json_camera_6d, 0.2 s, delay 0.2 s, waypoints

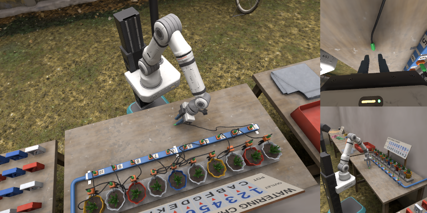R 103 84 1017, -49 51 71, 12 84 -53, 24. Base. Camera 969, -5 -52 -85
{"arm": {"position": [0.103, 0.084, 1.017], "rotation": [0.865, 0.174, 0.471, 0.119, 0.840, -0.529], "gripper": 0.024}, "base": [0.000, 0.000, 0.000]}

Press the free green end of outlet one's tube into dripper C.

{"arm": {"position": [0.106, 0.088, 1.022], "rotation": [0.725, 0.252, 0.641, 0.158, 0.845, -0.511], "gripper": 0.023}, "base": [0.001, 0.000, 0.000]}
